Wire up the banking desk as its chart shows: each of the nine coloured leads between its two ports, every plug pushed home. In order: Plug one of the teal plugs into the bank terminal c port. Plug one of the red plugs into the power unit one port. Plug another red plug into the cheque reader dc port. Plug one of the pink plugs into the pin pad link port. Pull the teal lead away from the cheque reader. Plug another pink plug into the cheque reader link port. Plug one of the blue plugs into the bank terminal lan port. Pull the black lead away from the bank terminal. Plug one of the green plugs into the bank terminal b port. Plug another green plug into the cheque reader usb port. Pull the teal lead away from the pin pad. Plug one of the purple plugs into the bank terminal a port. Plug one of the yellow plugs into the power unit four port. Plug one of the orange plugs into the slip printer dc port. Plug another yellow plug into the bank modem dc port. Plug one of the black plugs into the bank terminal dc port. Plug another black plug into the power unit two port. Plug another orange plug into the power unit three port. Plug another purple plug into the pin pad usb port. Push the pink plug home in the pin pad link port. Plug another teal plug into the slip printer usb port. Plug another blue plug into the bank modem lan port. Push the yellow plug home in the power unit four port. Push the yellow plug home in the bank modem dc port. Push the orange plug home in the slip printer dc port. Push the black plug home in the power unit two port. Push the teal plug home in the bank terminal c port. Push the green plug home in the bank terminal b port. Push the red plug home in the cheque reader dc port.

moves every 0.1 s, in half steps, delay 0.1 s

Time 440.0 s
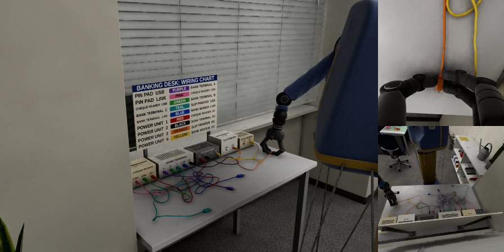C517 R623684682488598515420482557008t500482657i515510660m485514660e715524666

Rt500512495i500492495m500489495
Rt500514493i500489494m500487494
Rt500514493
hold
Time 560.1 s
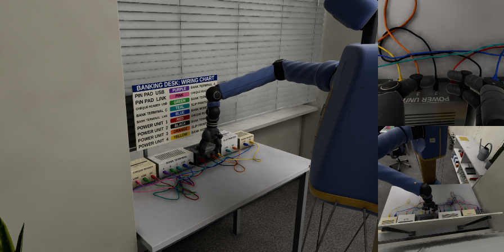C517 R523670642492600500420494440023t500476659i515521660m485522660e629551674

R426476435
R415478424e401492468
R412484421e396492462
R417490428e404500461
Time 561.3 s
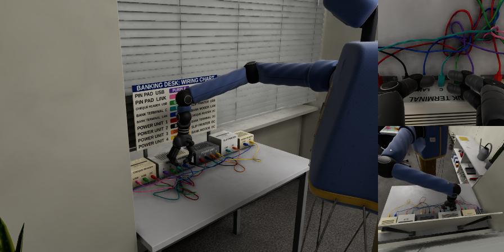C517 R486670614493600500420494440024t500476659i515522660m485523660e586552657

hold
hold
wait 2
R500506493
R501514488
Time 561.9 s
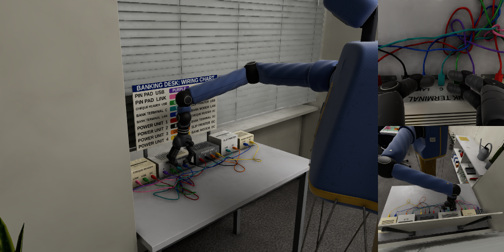C517 R485670614492600500420494440024t500476659i515522660m485523660e586553657

R501520488
R502520491
R502518494
R501512496
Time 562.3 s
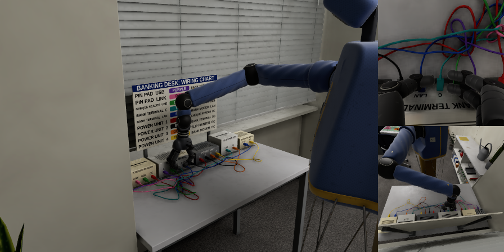C517 R485675613492600500420494440024t500476659i515522660m485523660e585555656

R501504498
R501500498
Rt500505500i500496500m500495500
Rt500506500i500495500
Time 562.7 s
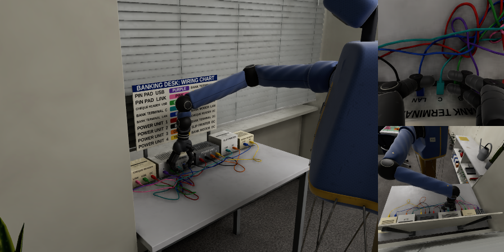C517 R485677613492600500420494440024t500476659i515522660m485523660e585557656

Ri500495500m500495500
Rt500504500i500495500m500495500
Rt500503500i500495500m500495500
Rt500503500i500495500m500495500
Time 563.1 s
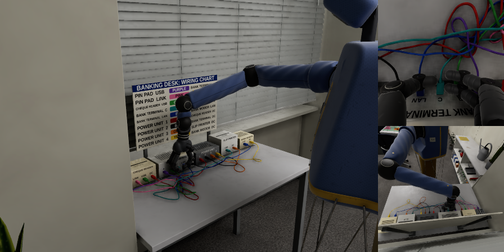C517 R485677613492600501420494440013t500482659i515517660m485517660e585557656

Rt500503500i500495500m500500499
Rt500504500i500495500m500501500
Rt500504500i500495500
Rt500504500i500495500m500501500
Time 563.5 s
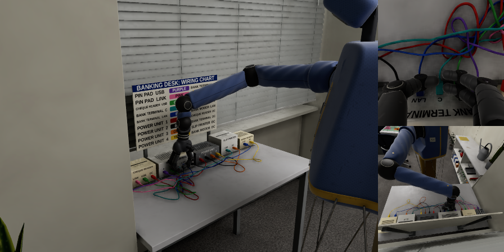C517 R485677612492600501420494440005t500485659i515511660m485515660e585557656

Rt500504500i500497500
Rt500500499i500499500m500499500
Rt500502498i500499499m500497499
hold
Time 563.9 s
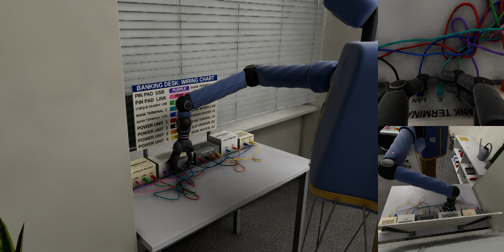C517 R485677612492600501420494440000t500489659i515507660m485516660e585557656

Ri500498499m500496499
R500496503
R500494507t500501499m500497499
R497494510
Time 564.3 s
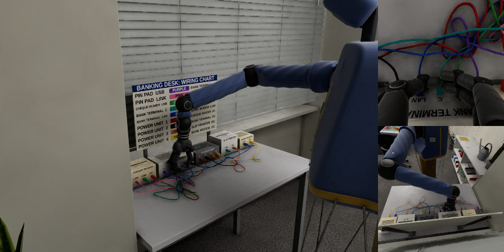C517 R485677613492600500420494440000t500490657i515506659m485514660e585557656

R494496511t500502499i500498499m500496498
R494498508t500503499
Ri500498499
Rt500503499i500498499m500495498
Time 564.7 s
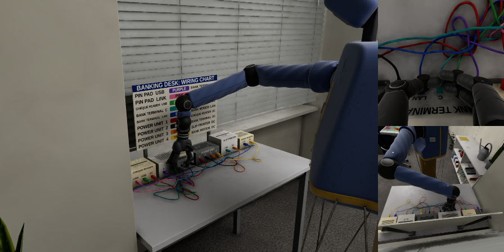C517 R485676613492600500420494440000t500490657i515505659m485515660e585556656

Rt500504499i500497499
Rt500504498i500497498m500494497
Rt500505498m500493497
hold
R496498505t500500499i500502500m500496498
R499498502t500491502i500512501m500503499
R500498500t500485504i500518502m500507500
R501496498t500484504m500508500
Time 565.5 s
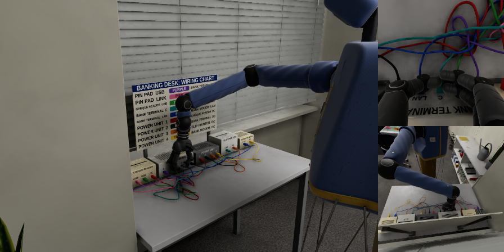C517 R485676613492600501420494440001t500489656i515509659m485515659e585557656

Rt500485504i500510501
Rt500493500
R502490497t500495499
R504482495
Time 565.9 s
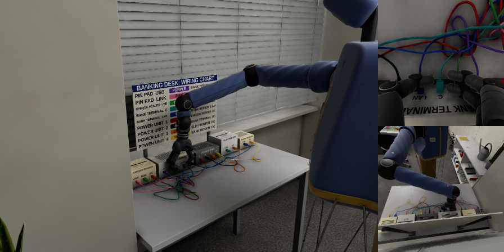C517 R485676613492600501420494440026t500474659i515522660m485522660e585556656

R506476492t500501500
R505476486t500503500
R494476475
R480478467t500502500
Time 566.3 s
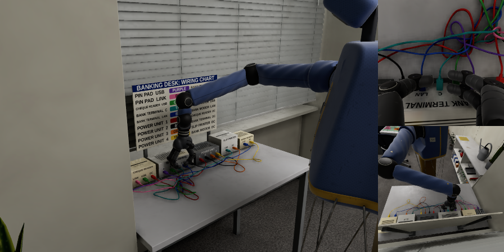C517 R486672612492600501420494440025t500474659i515522660m485523660e586555657

R470480467
R470482473
R475492484
R480502497
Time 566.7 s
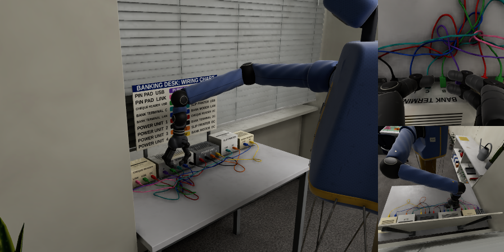C517 R479668606492600500420494440024t500476659i515522660m485523660e580553653

R486508505
R492506504
R497502500
hold
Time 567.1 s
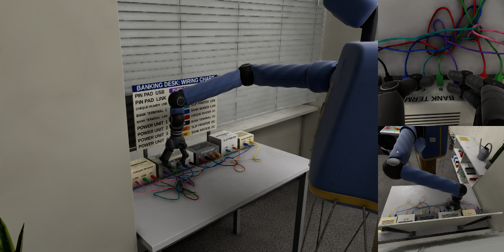C517 R477670607492600500420494440024t500476659i515522660m485523660e577554651

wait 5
R501498498
hold
hold
hold
R505506494
R508514493
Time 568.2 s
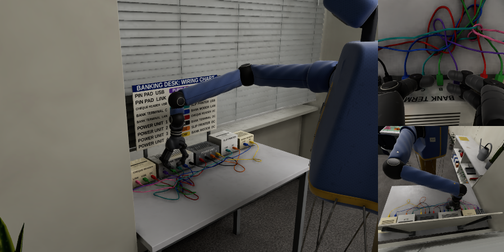C517 R477670607492600500420494440024t500476659i515522660m485523660e577555651

R508520493
R505520494
R502518494
R501512496
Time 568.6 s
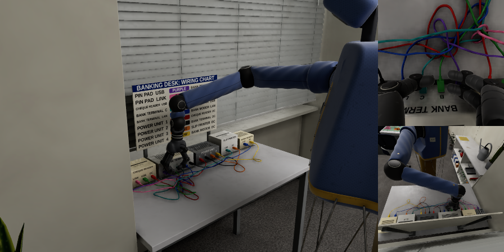C517 R478675606492600500420494440024t500476659i515522660m485523660e578557651

hold
hold
R501498498t500504500i500496500m500496500
Rt500505500i500495500m500495500
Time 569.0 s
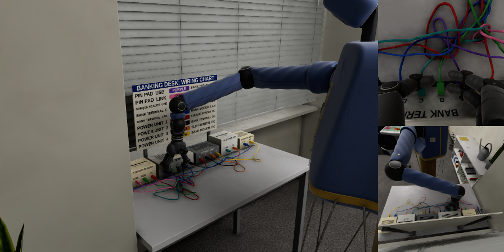C517 R478677606492600501420494440024t500476659i515522660m485523660e577558651

Ri500495500
Rt500504500i500495500m500495500
Rt500503500i500495500m500495500
Rt500503500i500495500m500495500
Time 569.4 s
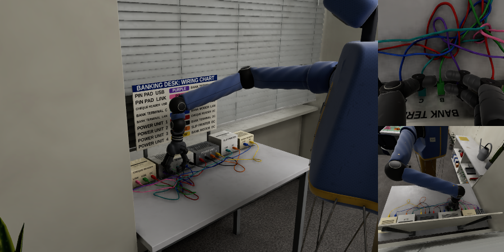C517 R478677606492600501420494440013t500481659i515517660m485517660e578559651

Rt500504500i500495500m500501500
Rt500504500i500495500m500501500
Rt500504500i500495500
Rt500504500i500495500
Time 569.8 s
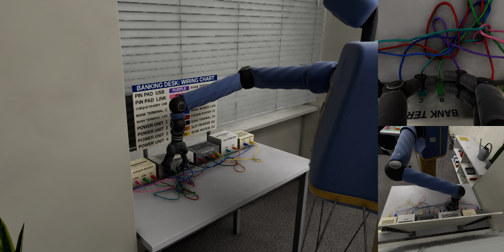C517 R478677606492600501420494440006t500485659i515511660m485516660e577559651

Rt500504500
Rt500500499i500499499m500498499
Rt500502497i500498498m500496498
Rt500503496i500497497m500494497
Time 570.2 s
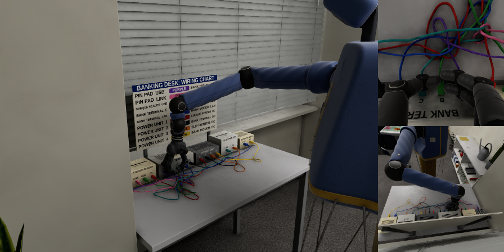C517 R478677606492600501420494440002t500487659i515507660m485517660e578559651

Rt500503498i500498499m500496498
R496496502t500503499m500495498
R492494504i500499500
R491494506m500497499
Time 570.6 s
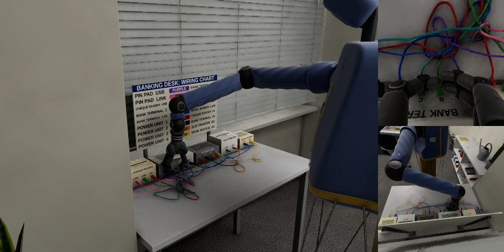C517 R477677606492600500420494440000t500490656i515505658m485514659e577559651

R490496510m500497499
Rt500502499i500498499
R496498509t500502499m500496498
Ri500497499
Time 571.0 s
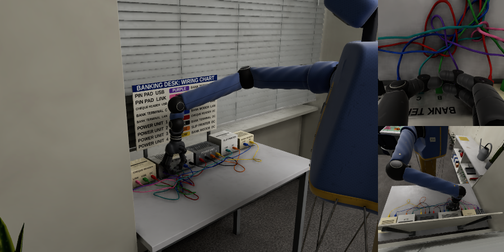C517 R476676606492600500420494440000t500491656i515505658m485514659e576559650

Rt500502499
Rt500503499i500497499m500495498
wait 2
R498498506t500499500i500502500m500498499
R499498502t500490502i500512501m500504500
R500498500t500485504i500514501m500508501
R501498498t500483505i500516502m500510501
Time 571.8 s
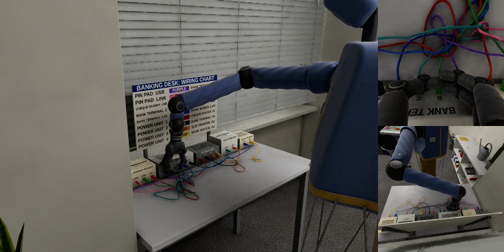C517 R476677606492600501420494440001t500489655i515509659m485515659e576559650

Rt500485504m500506501
R501496498t500490502
R502486497t500497500m500501500
R505478494
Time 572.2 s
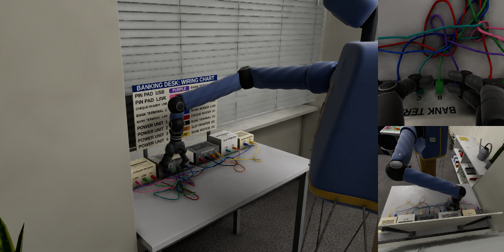C517 R476676606492600501420494440026t500473659i515522660m485522660e576559650

R504474488t500503499
R499476482500498500500t500504499i500499500
R480480467499498502500t500505498i500498499m500498499
R459484454499496502500t500503500i500498500m500498500
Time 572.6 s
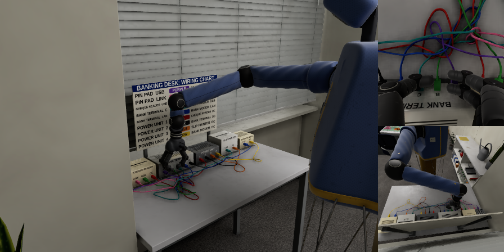C517 R476672603492600500421494440024t500475659i515522660m485523660e576557650

R442484444499496502500t500502499i500498499m500498499
R433482440499496502500t500504498i500496498m500496499e438498449
R439484444499496504500t500500499i500499500m500499500e443494452
R449488454499496504500t500502500i500498500m500498500
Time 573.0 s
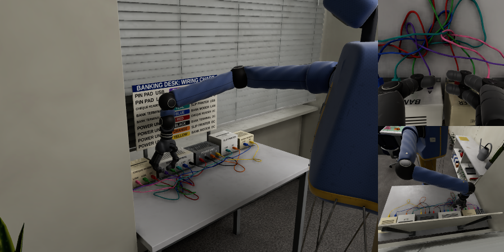C517 R463669592491600499422492437017t500479657i515519659m485520659e566556642

R460496470t500498502i500502501m500501501
R470506487499498502500
R480510497t500499501
R490508503
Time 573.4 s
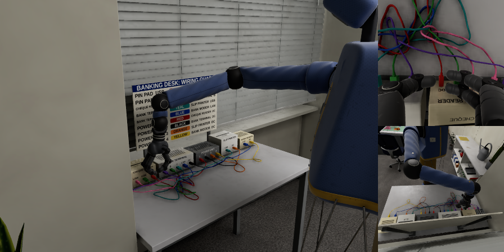C517 R455669587490599498424491436019t500478658i515520660m485520660e559556635

R496504502
hold
hold
hold
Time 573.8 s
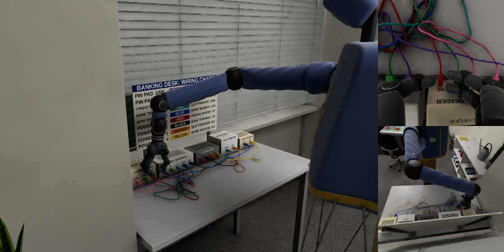C517 R454671588489599498424490436019t500478658i515520660m485520660e558557634

hold
R504504495
R504514491
R504520491
R502522494
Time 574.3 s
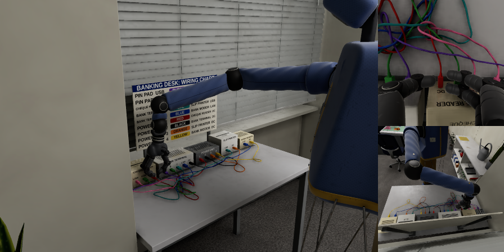C517 R454672587489599498424490436019t500478658i515520660m485520660e558558634

R501518496
R501512496
R500504497
R501500498
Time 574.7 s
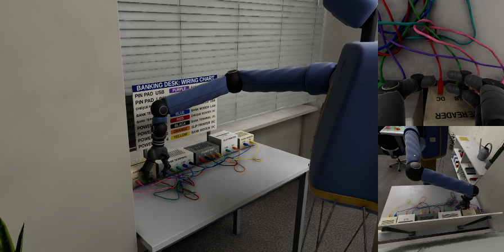C517 R454677587489599498424490436019t500478658i515520660m485520660e558561634

hold
Rt500505500i500496500m500496500
Ri500495500m500495500
Rt500505500
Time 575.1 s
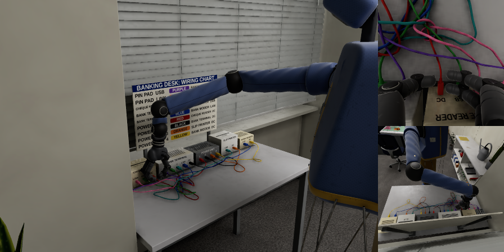C517 R454677587489599498424490436018t500479658i515520660m485519660e558561634

Rt500504500i500495500m500495500
Rt500503500i500495500m500500501
Rt500503500m500501500
Rt500503500i500495500m500501500
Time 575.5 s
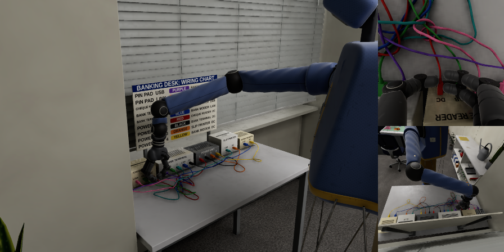C517 R454677587489599498424490436007t500485659i515514660m485515660e558561634

Rt500504500i500495500
Rt500504500i500495500
Rt500499500i500501500m500499500
Rt500501498i500500499m500497498
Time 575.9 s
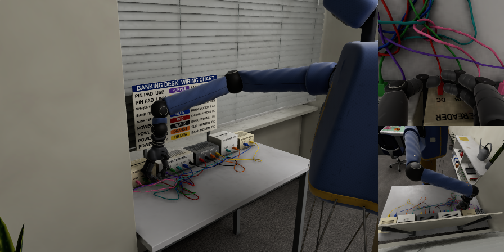C517 R454677587489599498424490436001t500488659i515508660m485516660e558561634

Rt500504497i500497498m500494498
Rt500503498i500497499m500496498
R497496500m500496499
R495494504t500504498
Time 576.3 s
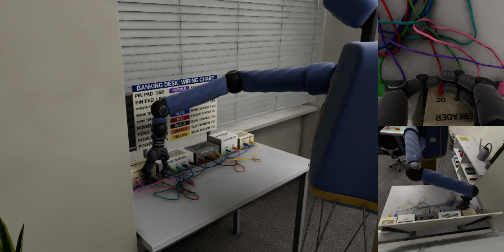C517 R454677587489599498424490436000t500488658i515507659m485515660e558561634

R492494507t500503498
R492496511t500503499m500497499
hold
hold
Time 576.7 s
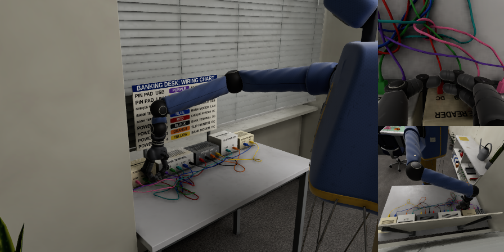C517 R454676587489599498424490436000t500488658i515506659m485514660e557561633

hold
R495498504t500502499
R497498500t500501500m500499500
R500498500t500499500i500501500m500501500
R501498498t500498500i500503500m500503500
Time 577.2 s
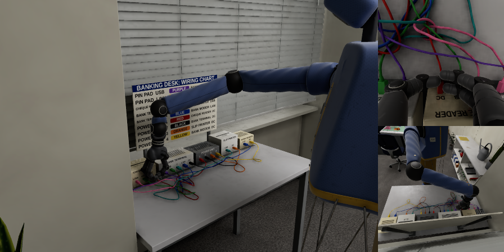C517 R454676587489599498424490436000t500488658i515506659m485514660e558561633

Rt500496500i500504500m500504500
R501496498t500495500i500505500m500505500
R503488500t500489502i500511501m500506500
R504480498t500489501i500510501m500503500
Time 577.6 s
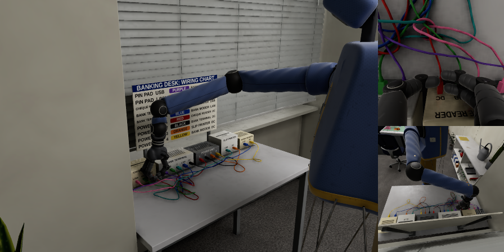C517 R454676587489599498424490436006t500485658i515510659m485518660e558561633

R507470490t500494500i500508501
R513464482t500498500i500505501
R520452480504500498500t500493500i500511500m500509500e496468499
R524438481t500489501i500514500m500512500e493436500
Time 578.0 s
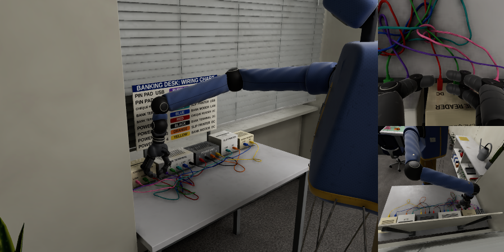C517 R455671586489599498424490436021t500476658i515519660m485521660e559558635

R527420478507500498500t500490501e492408497
R532410477508500496500e491384488
R534410475506500495500t500498500e492378481
R532414477506500495500t500499499e494382475
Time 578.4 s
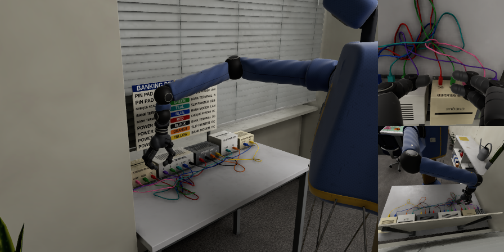C517 R461656582490599503424494436044t500466659i515533660m485532660e558539635

R530426480t500500499e499414482
R525436484505502496500e502430484
R520450487e498436479
R514460488502500497500e497450480
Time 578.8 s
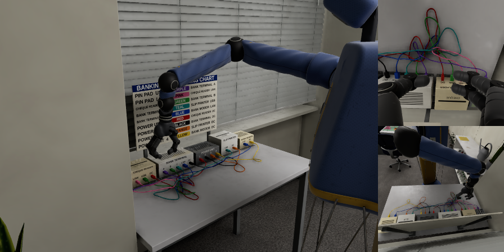C517 R467640578491599507423498436045t500465659i515533660m485533660e558518631

R509472492
R506482495501500498500
hold
R501494496
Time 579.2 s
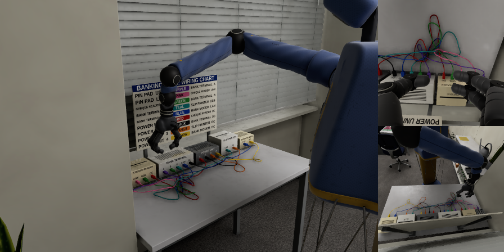C517 R469634577493599508423499436045t500465658i515533660m485533660e559511629

R501496496
hold
hold
hold
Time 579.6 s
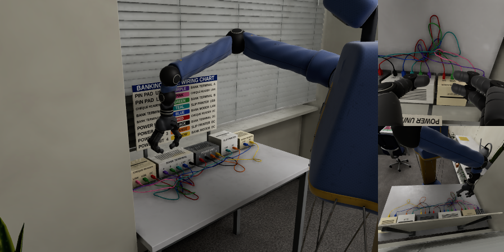C517 R469634577493599508423500436045t500465658i515533660m485533660e559510629

hold
hold
hold
hold
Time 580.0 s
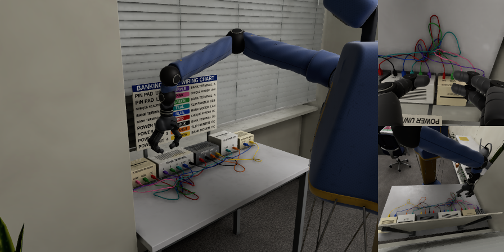C517 R469634577493599508423500436045t500465658i515533660m485533660e559510629

hold
hold
hold
hold
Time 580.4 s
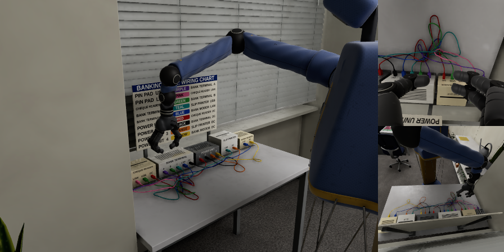C517 R469634577493599508423500436045t500465658i515533660m485533660e559510629

done
